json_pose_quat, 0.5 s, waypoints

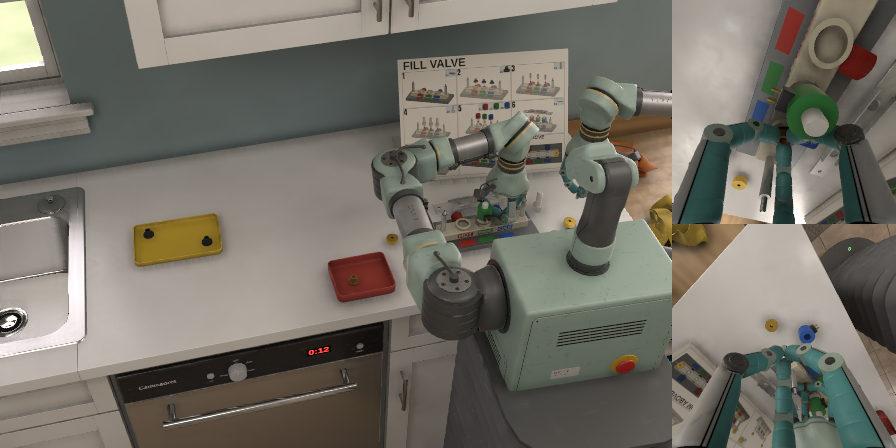R 431 -197 137, 0 0 -100, -45 89 0, 3, tips 0 -9 146, 9 5 146, -8 4 146. L 471 -45 44, 0 0 -100, 55 83 0, 9, tips 0 12 133, 11 -6 133, -11 -7 133. Base. Camera -803 542 1312, 72 -11 -69, -17 -99 -2
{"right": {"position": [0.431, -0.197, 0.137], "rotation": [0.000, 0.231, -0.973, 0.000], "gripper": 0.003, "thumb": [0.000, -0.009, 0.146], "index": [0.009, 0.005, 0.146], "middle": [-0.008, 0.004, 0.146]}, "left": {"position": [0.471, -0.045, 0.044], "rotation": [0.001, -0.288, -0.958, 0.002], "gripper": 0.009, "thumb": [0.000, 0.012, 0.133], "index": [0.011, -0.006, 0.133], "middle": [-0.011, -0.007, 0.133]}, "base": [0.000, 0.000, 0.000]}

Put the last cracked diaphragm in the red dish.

{"right": {"gripper": 0.000, "thumb": [0.000, -0.001, 0.142], "index": [-0.001, -0.001, 0.140], "middle": [0.002, -0.003, 0.139]}, "left": {"position": [0.470, -0.040, 0.076], "gripper": 0.000, "thumb": [0.000, 0.008, 0.130], "index": [0.006, -0.003, 0.128], "middle": [-0.005, -0.003, 0.128]}}
